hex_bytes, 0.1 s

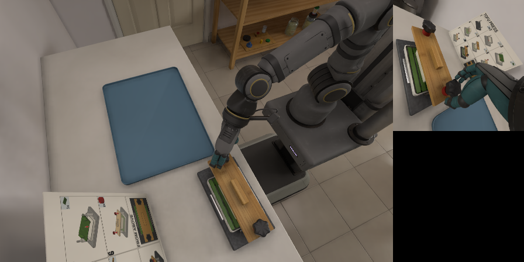R 77 539 227, 0 100 1, -56 1 -83, 48, tips 13 9 104, 20 69 105, 6 69 105. Base. Camera 674, 1 87 49, 100 -1 0

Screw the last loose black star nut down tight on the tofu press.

7F48007FD8047FB54C686800800800800800800800800800800800800
